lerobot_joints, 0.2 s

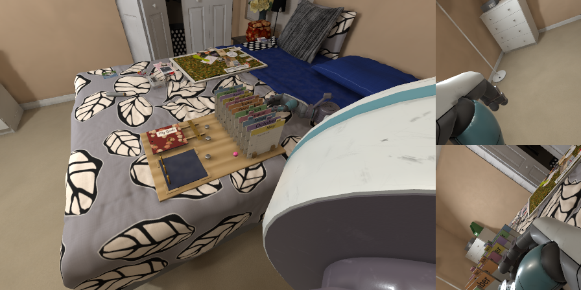R joints 13 32 68 74 118 -79 6, 370 -806 814, 63 77 -2, 77 -63 -1, 10, tips 21 43 153, 34 73 155, 9 73 155. L joints 91 44 -23 104 50 -104 27, 789 338 1074, 0 0 -100, -100 0 0, 119, tips 22 14 152, 30 -130 154, 6 -130 154. Torso joints 346. Base. Head -60 45. Camera 202 -71 1298, 35 -61 -71, -87 -50 0
{"right_j1.pos": 13.0, "right_j2.pos": 32.4, "right_j3.pos": 68.0, "right_j4.pos": 74.0, "right_j5.pos": 118.2, "right_j6.pos": -78.8, "right_j7.pos": 6.5, "right_grip.pos": 8, "right_thumb_x.pos": 21.3, "right_thumb_y.pos": 42.8, "right_thumb_z.pos": 153.1, "right_index_x.pos": 33.8, "right_index_y.pos": 73.1, "right_index_z.pos": 154.8, "right_middle_x.pos": 8.7, "right_middle_y.pos": 72.8, "right_middle_z.pos": 154.6, "left_j1.pos": 91.0, "left_j2.pos": 44.2, "left_j3.pos": -23.1, "left_j4.pos": 104.4, "left_j5.pos": 49.6, "left_j6.pos": -103.8, "left_j7.pos": 27.4, "left_grip.pos": 100, "left_thumb_x.pos": 21.5, "left_thumb_y.pos": 13.7, "left_thumb_z.pos": 151.9, "left_index_x.pos": 29.9, "left_index_y.pos": -129.6, "left_index_z.pos": 153.6, "left_middle_x.pos": 5.8, "left_middle_y.pos": -130.1, "left_middle_z.pos": 154.5, "t1.pos": 346.2, "forward.pos": 0.0, "left.pos": 0.0, "turn_left.pos": 0.0, "pan.pos": -60.1, "tilt.pos": 44.9}

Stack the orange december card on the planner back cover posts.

{"right_j1.pos": 12.6, "right_j2.pos": 31.1, "right_j3.pos": 66.7, "right_j4.pos": 77.6, "right_j5.pos": 117.8, "right_j6.pos": -75.5, "right_j7.pos": 8.8, "right_grip.pos": 8, "right_thumb_x.pos": 21.4, "right_thumb_y.pos": 43.1, "right_thumb_z.pos": 153.5, "right_index_x.pos": 33.9, "right_index_y.pos": 72.7, "right_index_z.pos": 155.0, "right_middle_x.pos": 8.7, "right_middle_y.pos": 73.0, "right_middle_z.pos": 154.7, "left_j1.pos": 91.1, "left_j2.pos": 44.2, "left_j3.pos": -23.1, "left_j4.pos": 104.4, "left_j5.pos": 49.6, "left_j6.pos": -103.9, "left_j7.pos": 27.4, "left_grip.pos": 100, "left_thumb_x.pos": 21.5, "left_thumb_y.pos": 13.7, "left_thumb_z.pos": 151.9, "left_index_x.pos": 29.9, "left_index_y.pos": -129.6, "left_index_z.pos": 153.6, "left_middle_x.pos": 5.8, "left_middle_y.pos": -130.1, "left_middle_z.pos": 154.5, "t1.pos": 345.1, "forward.pos": -0.1, "left.pos": 0.0, "turn_left.pos": 0.0, "pan.pos": -59.9, "tilt.pos": 45.0}
